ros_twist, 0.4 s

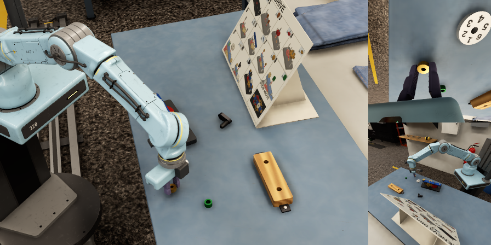R 737 -57 23, -1 1 -100, 16 99 1, 22. Camera 1344 -786 1064, -46 60 -66, 83 56 -7

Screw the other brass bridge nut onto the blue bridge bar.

twist: {linear: {x: -0.062, y: 0.060, z: 0.151}, angular: {x: 0.00, y: 0.00, z: 0.95}}
gripper: {position: 0.000}
